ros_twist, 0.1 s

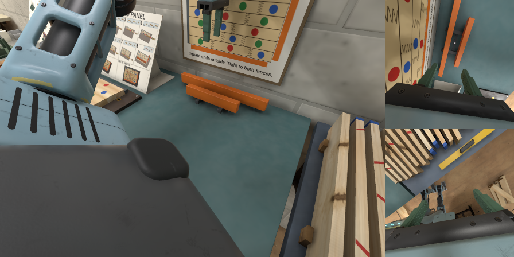R 305 -306 1158, 0 0 -100, 0 -100 0, 110. L 563 545 1084, 1 0 -100, -92 -39 -1, 58. Base. Head 57 44. Camera 181 69 1242, 39 61 -69, 84 -54 0

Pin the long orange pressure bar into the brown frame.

right_twist: {linear: {x: 0.000, y: 0.000, z: 0.000}, angular: {x: 0.00, y: 0.00, z: 0.00}}
right_gripper: {position: 0.110}
left_twist: {linear: {x: -0.006, y: -0.007, z: -0.048}, angular: {x: 0.00, y: 0.00, z: 0.00}}
left_gripper: {position: 0.058}
cmd_vel: {linear: {x: 0.000, y: 0.000}, angular: {z: 0.00}}
head: {pan: 0.00, tilt: 0.00}
